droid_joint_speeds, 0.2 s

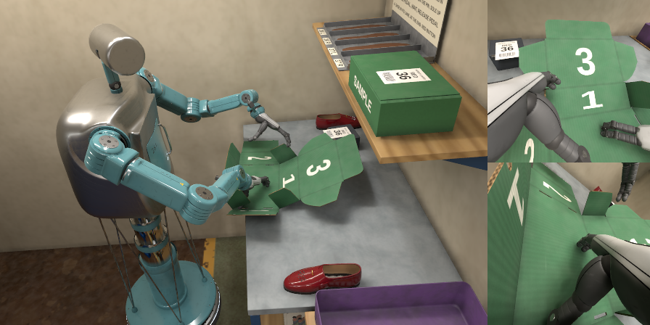R joints 63 18 -98 86 37 -40 39, 449 27 848, 1 1 -100, 65 76 1, 96, tips 14 -37 106, 21 130 107, 4 130 108. L joints 33 31 -17 90 61 -73 37, 530 194 986, -17 -67 -72, -96 -3 26, 96, tips 15 36 106, 21 -130 107, 4 -130 108. Torso joints 393. Base. Camera 485 -1147 1901, -4 80 -60, 100 -1 -8

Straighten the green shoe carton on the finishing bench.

[0.01, 0.05, -0.01, 0.04, 0.04, 0.01, -0.05, 0.00, -0.005, 0.005, 0.000, 0.000, 0.000, 0.000, 0.000, 0.000, 0.000, -0.05, 0.00, 0.00, 0.10, -0.04, 0.00, 0.08, 0.00, 0.000, 0.000, 0.000, 0.000, 0.000, 0.000, 0.000, 0.000, 0.000, 0.000, 0.000, 0.000, 0.00]
